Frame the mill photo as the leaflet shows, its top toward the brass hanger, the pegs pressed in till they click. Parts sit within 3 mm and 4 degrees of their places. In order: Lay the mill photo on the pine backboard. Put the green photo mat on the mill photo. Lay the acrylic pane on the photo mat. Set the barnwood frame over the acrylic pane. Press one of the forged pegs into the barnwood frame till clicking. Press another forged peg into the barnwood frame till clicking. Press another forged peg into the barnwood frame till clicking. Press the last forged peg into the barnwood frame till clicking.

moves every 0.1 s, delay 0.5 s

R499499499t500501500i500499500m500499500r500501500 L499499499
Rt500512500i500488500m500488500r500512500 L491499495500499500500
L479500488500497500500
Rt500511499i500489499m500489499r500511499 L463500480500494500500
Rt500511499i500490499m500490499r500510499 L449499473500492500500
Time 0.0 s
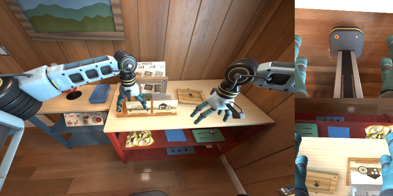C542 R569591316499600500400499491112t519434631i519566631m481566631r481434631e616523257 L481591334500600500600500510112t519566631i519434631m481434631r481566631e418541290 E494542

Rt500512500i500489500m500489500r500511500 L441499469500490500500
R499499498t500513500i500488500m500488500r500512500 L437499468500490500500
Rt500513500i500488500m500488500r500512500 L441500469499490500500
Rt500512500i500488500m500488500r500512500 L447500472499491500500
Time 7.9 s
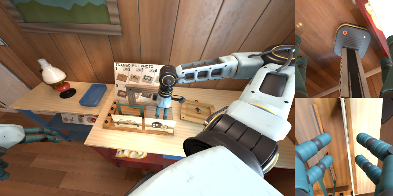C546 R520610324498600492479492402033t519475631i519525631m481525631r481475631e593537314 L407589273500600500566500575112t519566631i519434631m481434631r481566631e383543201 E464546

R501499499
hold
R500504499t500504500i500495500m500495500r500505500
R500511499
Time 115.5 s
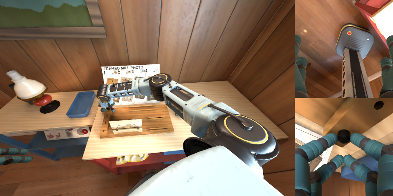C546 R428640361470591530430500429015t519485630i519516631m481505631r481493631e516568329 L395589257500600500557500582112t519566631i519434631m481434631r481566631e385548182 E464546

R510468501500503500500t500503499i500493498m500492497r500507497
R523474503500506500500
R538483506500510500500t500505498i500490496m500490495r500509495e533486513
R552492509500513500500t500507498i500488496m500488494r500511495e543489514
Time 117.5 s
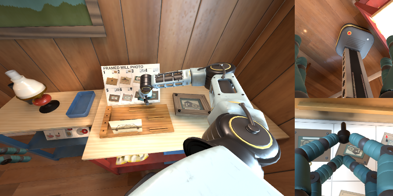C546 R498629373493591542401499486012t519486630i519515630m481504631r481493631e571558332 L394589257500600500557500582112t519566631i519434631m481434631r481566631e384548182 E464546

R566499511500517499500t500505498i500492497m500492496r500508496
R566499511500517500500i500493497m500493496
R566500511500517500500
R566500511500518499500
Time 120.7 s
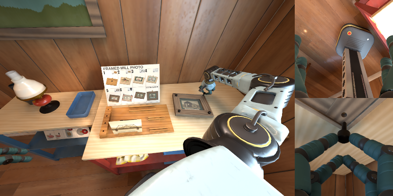C546 R618633395535590525442500582013t519485631i519515630m481504631r481493631e601557309 L394589257500600500557500582112t519566631i519434631m481434631r481566631e384547182 E464546

R498509498
R498509499
R499509499
hold
hold
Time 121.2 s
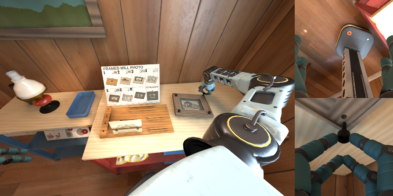C546 R617634395535590524442501582013t519485631i519515630m481504631r481493631e600557310 L394589257500600500557500582112t519566631i519434631m481434631r481566631e384548182 E464546

R500501499t500506498i500492497m500491496r500509496
R500501499t500507497i500490496m500489494r500510495
Rt500508497i500488495m500488493r500512494
Rt500509497i500486495m500486493r500514493
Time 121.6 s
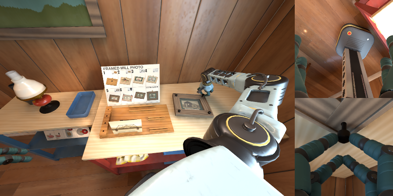C546 R616638395536590522442503582013t519485631i519515630m481504631r481493631e599557312 L394589257500600500557500582112t519566631i519434631m481434631r481566631e384547182 E464546

Rt500517492i500474486m500474483r500526484
Rt500528483i500460471m500462466r500539467
R500502499t500533478i500455462m500458457r500543458
R500506499t500532479r500543458
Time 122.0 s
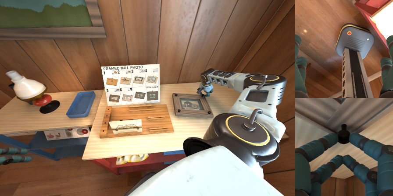C546 R616638395536590522442503582013t518485631i519515630m481504631r481493631e598558312 L394589257500600500557500582112t519566631i519434631m481434631r481566631e384548182 E464546

R501510499m500458457
R501512500i500455461
R501513500t501530480
R502513500
R504515501
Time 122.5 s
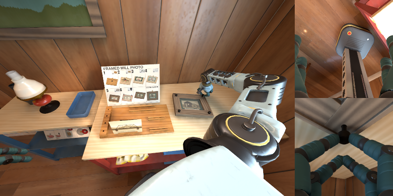C546 R616639395536591522442503582010t518487629i519514630m481503630r481494630e598558312 L394589257500600500557500582112t519566631i519434631m481434631r481566631e384548182 E464546

R505518502
R505517502t500531480i500456463
hold
hold
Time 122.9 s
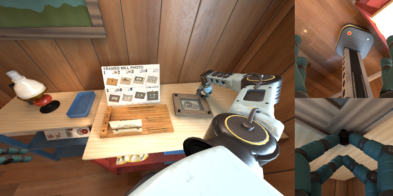C546 R616641395536591522442503582010t518487629i519514630m481503630r481494630e598558314 L394589257500600500557500582112t519566631i519434631m481434631r481566631e384548183 E464546

hold
R504514501499500498500
hold
hold
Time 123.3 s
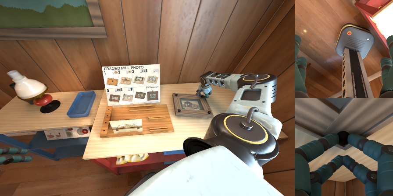C546 R617643396536591523442502582010t519486629i519513629m481503630r481494630e597559316 L394590258500600500557500582112t519566631i519434631m481434631r481566631e385548184 E464546

R504507501t500525486i500464476m500465470r500536471
R504500501t500509496i500486494m500486492r500514492
R504492501t500499500i500501500m500501500r500499500
R504482501t500497500i500503500m500503500r500497500
R503466500t500496500i500504500m500505500r500496500
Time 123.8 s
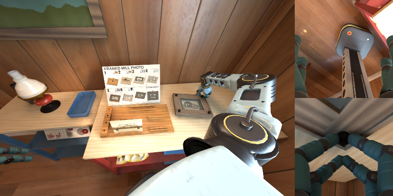C546 R617643396535591523443502582010t519487629i519513629m481503630r481494630e597559317 L395590258500600500557500582112t519566631i519434631m481434631r481566631e385548185 E464546

R500453498t500483501i500516501m500524500r500480500
R499449497t500487502i500513502m500523501r500480501
R499452498i500510501m500518500r500484500
R500462500r500492500
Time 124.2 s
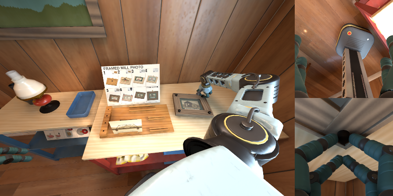C546 R617642395536591522442503582014t519485629i519515629m481505630r481492630e597558314 L394589257500600500558500582112t519566631i519434631m481434631r481566631e384547182 E464546

R501472500t500499500m500504500
R500484500i500502500
R500492499
hold
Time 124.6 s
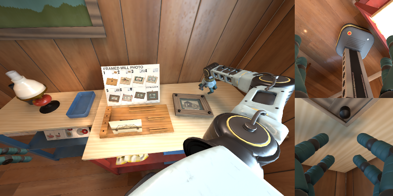C546 R617627395537590522442503582039t519471631i519527630m481525631r481475631e601556310 L394589257500600500557500582112t519566631i519434631m481434631r481566631e384548182 E464546

hold
Ri500500501
hold
hold
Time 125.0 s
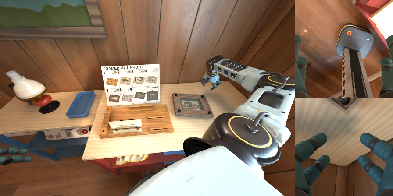C546 R617618395537590522442503582044t519470631i519530630m481530631r481470631e602555307 L394589257500600500557500582112t519566631i519434631m481434631r481566631e384547182 E464546

hold
hold
hold
hold
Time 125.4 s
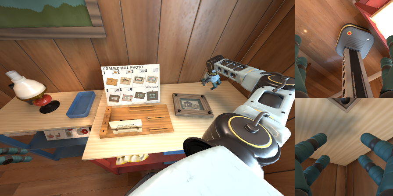C546 R617618395537590522442504582045t519470631i519531631m481530631r481470631e602555307 L394589257500600500557500582112t519566631i519434631m481434631r481566631e384547182 E464546

hold
hold
hold
hold
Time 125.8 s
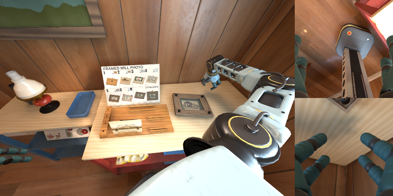C546 R617618395537590522442504582044t519470631i519530631m481530631r481470631e602555307 L394589257500600500557500582112t519566631i519434631m481434631r481566631e384547182 E464546

done
